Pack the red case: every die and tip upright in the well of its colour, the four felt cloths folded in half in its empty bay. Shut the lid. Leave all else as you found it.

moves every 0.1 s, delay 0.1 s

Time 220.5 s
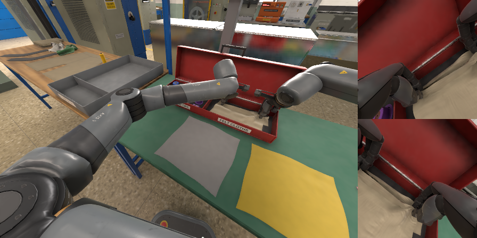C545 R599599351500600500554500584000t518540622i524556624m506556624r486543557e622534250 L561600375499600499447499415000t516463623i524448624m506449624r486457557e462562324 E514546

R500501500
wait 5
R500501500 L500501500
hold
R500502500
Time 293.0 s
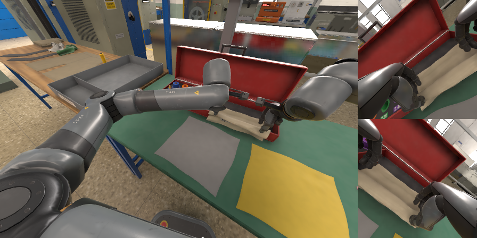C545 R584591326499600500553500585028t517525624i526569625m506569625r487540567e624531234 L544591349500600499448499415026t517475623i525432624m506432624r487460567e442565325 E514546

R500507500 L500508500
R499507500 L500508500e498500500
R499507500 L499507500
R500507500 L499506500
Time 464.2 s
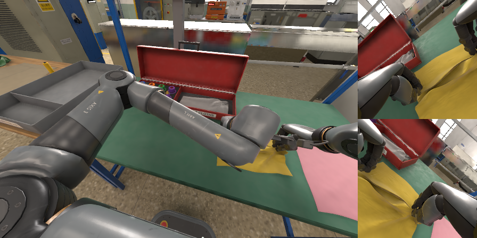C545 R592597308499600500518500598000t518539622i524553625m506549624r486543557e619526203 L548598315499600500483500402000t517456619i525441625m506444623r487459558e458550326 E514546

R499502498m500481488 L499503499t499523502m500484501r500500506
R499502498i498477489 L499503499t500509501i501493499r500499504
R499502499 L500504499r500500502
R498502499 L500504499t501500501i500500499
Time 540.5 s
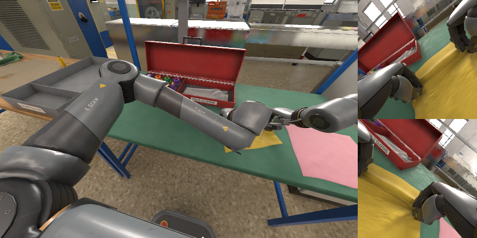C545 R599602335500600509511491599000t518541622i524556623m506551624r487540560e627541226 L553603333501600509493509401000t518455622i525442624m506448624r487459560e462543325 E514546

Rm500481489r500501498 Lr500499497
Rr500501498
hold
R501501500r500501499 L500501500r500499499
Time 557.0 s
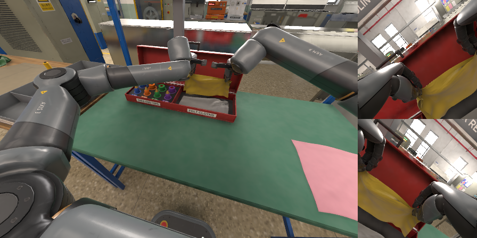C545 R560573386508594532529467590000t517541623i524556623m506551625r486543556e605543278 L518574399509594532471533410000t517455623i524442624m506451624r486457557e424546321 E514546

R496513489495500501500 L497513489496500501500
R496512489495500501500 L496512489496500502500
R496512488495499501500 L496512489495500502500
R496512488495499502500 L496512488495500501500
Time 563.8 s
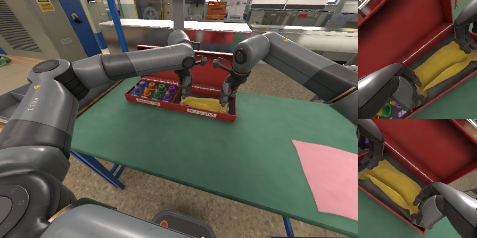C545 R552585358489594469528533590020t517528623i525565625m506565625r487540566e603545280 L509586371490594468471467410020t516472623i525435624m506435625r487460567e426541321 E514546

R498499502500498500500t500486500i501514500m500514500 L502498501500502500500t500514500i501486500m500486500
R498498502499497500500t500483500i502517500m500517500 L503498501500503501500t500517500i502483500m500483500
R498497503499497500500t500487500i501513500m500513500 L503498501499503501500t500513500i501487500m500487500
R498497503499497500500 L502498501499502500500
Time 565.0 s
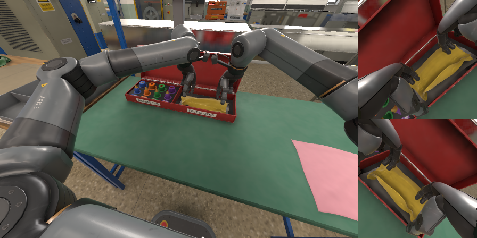C545 R549582361493593465515536592062t517507623i527586625m506586625r487540566e599545284 L512583372484593467462463415062t516492623i527414624m506414625r487460567e431540323 E514546

R498497502499497500500 L503497500499503501500
R497497503499497500500 L502497501499503501500
R498498503499496501500 L502498501499503500500
R498498502499496501500 L503498501499503500500
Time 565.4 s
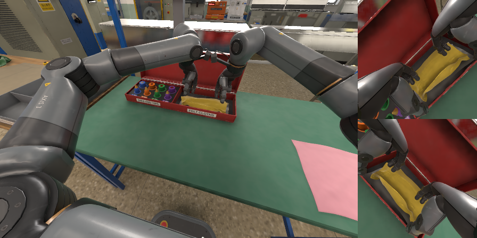C545 R548581362495593463510538592062t517507623i527586625m506586625r487540566e597544285 L513582373482592466459462417062t516492623i527414624m506414625r487460567e433540323 E514546

R498499502499497500500
R498499502499497500500 L502499500499502500500
R498500502499497500500 L502501500499502501500
R498501502498498500500 L502503501499502502500
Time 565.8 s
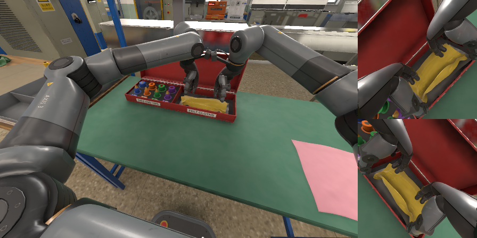C545 R548581363496592461505539592062t517507623i527586625m506586625r487540566e595544286 L514582373480592465456460420062t516492623i527414624m506414625r487460567e435540324 E514546

R498504501497499500500 L502505500498501502500
R498507501497500499500 L502507499498500502500
R499507500497500499500 L501507500498499502500
R499506500 L501505499
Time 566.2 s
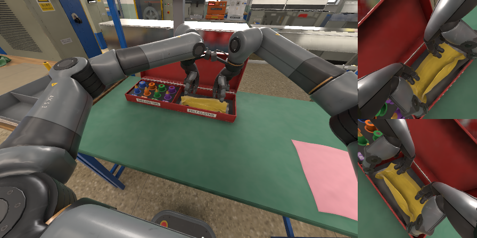C545 R547583364496591458503542591062t517507623i527586625m506586625r487540566e594545287 L514584373480590462455457422062t516492623i527414624m506414625r487460567e436541324 E514546

R500503500498501498500 L500502499500500503500
R499502500 L501501499
hold
L501500499
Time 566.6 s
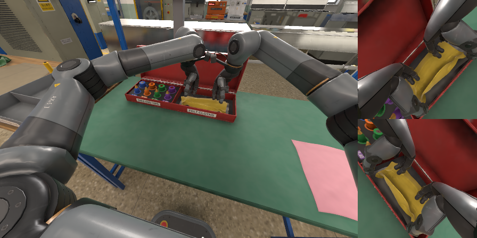C545 R547584364495590457503543590062t517507623i527586625m506586625r487540566e594546287 L514585373479590461455456422062t516492623i527414624m506414625r487460567e437542324 E514546

hold
hold
R500502499 L501501499
R500505498 L501504498
R499509498 L500508497
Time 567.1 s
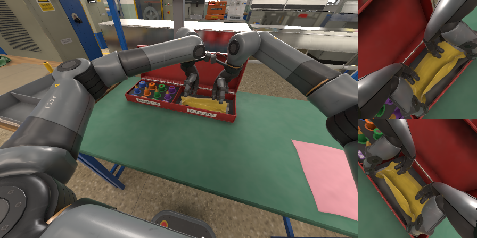C545 R547585363495590457503543590062t517507623i527586625m506586625r487540566e594546287 L514586373479590461455456422062t516492623i527414624m506414625r487460567e436542324 E514546

R498511498 L500511497
R498513497 L500513497
R499513496 L500513496
R498510494 L499510493
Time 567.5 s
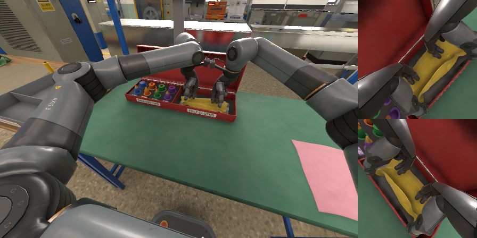C545 R547590362495590457503543590062t517507623i527586625m506586625r487540566e595549286 L514591372479590461455456422062t516492623i527414624m506414625r487460567e435544324 E514546

R497507491 L498507490
R496505488 L497504488e493496498
R496503487 L497502487
R496501487 L497501486
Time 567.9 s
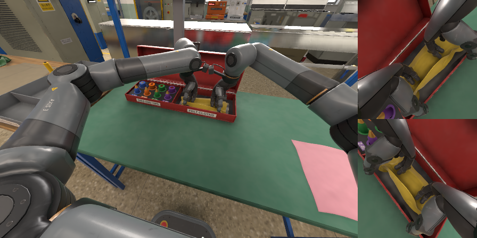C545 R546592358495590457503543590062t517507623i527586625m506586625r487540566e598550285 L513593368479590461455456422062t516492623i527414624m506414625r487460567e431544323 E514546

R496501487 L498501486
R496500488 L498500488
R496498489 L498497489
R498493494 L499493493
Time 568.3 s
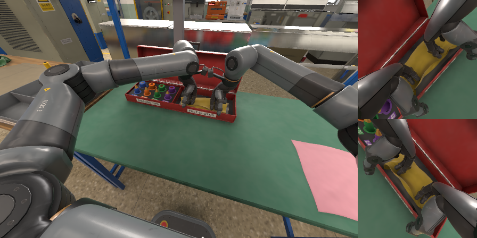C545 R544592353495590457503543590062t517507623i527586625m506586625r487540566e601550283 L511593363479590461455456422062t516492623i527414624m506414625r487460567e427544322 E514546

R500489499 L500489498
R500488501 L501487500
R500487501500501498500 L501487501502499502500
R500487500501501498500 L501486500503499501500
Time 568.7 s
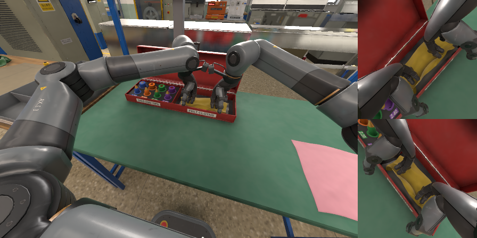C545 R544587353495590458503543590062t517507623i527586625m506586625r487540566e601548282 L511588363479590461455456422062t516492623i527414624m506414625r487460567e428542322 E514546

R500486500503500497500 L501486499504500500500
R500486500503500498500 L500486499505500500500
R500487500503501498500e499497501 L500487500504500500500
R500489500502501498500 L500489500503500500500
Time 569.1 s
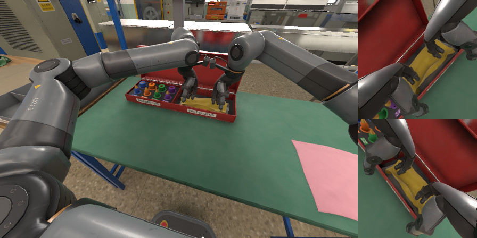C545 R544581353496593463504537593062t517507623i527586625m506586625r487540566e601546282 L512582363481592466454461420062t516492623i527414624m506414625r487460567e426540321 E514546

R500493500502500499500 L500492500503500499500
R501496500 L500496500
L500498500
R500499500 L500499500
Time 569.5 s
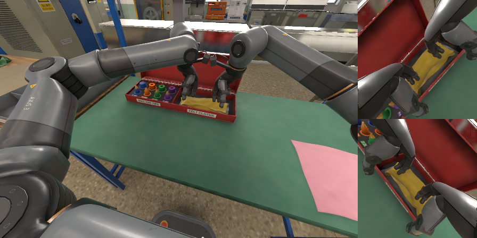C545 R545580353497593464504536593062t517507623i527586625m506586625r487540566e601545282 L512581363482593468454464419062t516492623i527414624m506414625r487460567e426539321 E514546

hold
hold
R503499498501501500500 L499500500
R506498496502502500500 L498500501500499500500
R511497494503502500500 L497499502501498500500
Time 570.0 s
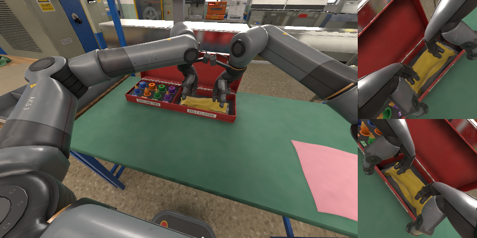C545 R545580353497594465505535593062t517507623i527586625m506586625r487540566e603545280 L511581363482593468454463419062t516492623i527414624m506414625r487460567e426539321 E514546

R514496492504502499500 L496499502501498500500
R514496490505504499500 L495499503500497500500
R512496488506505499500 L494499504500497500500
R512497487506505499500 L494499505500497500500
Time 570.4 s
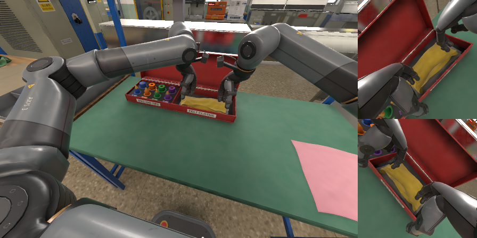C545 R551578349496596471510529595062t517507623i527586625m506586625r487540566e609544274 L509580364483593468457464417062t516492623i527414624m506414625r487460567e424539320 E514546

R512497486505505499500 L495500505500497500500
R513497486506505499500 L495501505500497500500
R513497486506505499500 L495502506500497500500
R512497485506505499500 L496503507500497500500
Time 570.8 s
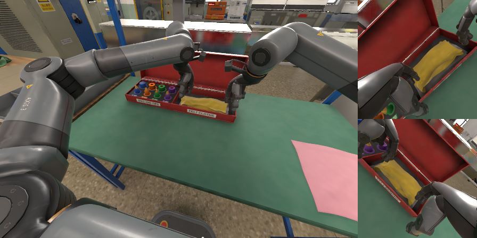C545 R557577343496598482518519597062t517507623i527586625m506586625r487540566e615543266 L507581367485593467462464415062t516492623i527414624m506414625r487460567e423540320 E514546

R512497486506504499500 L496503507500497500500
R511497487505504499500 L496502506500498500500
R510498488504504500500 L496502505500498500500
R508498490504504500500 L497502504500498500500
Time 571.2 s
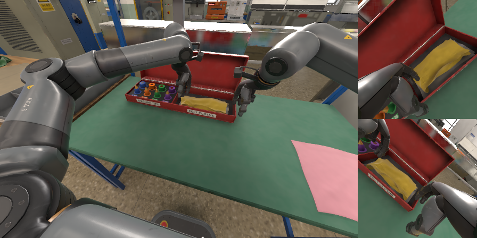C545 R561576338496599490525511596062t517507623i527586625m506586625r487540566e620542257 L505582370486593467465464414062t516492623i527414624m506414625r487460567e423540320 E514546

R506498493503503499500 L498501503
R504499496 L499500502500499500500
hold
R500500500500500500500
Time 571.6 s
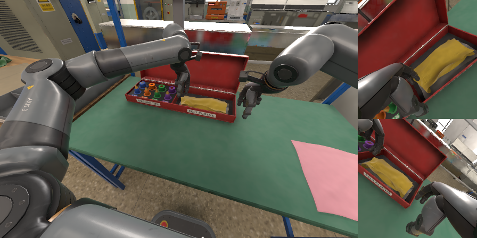C545 R563576336497600493527508596062t517507623i527586625m506586625r487540566e621541254 L505582371487593466466464413062t516492623i527414624m506414625r487460567e424540320 E514546

R500500500
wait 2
L500502501499500501500
L500505503498500501500
L500508505497500501500
